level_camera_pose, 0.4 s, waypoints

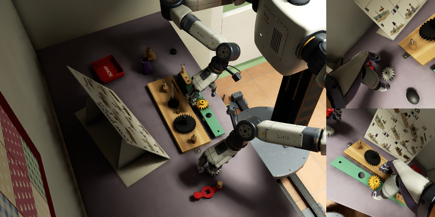R 87 1181 940, 0 100 0, -92 0 -40, 75, tips 15 2 125, 24 91 126, 6 91 125, -10 40 66, -21 39 60. L 109 1202 655, 0 100 0, 95 0 30, 76, tips 15 -1 125, 24 -92 126, 6 -92 126, -10 -40 66, -21 -39 59. Base. Camera 1252, -5 80 60, 100 6 0
R522795485500600500408500460075t500500500i500500500m500500500r500500500l500500500 L527801414500600500595500530076t500500500i500500500m500500500r500500500l500500500 B500500500

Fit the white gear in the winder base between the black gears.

R521798486500600500407500463066t500504500i500496500m500495500 L527804414500600499595500530068t500496500i500503500m500505500l500500499
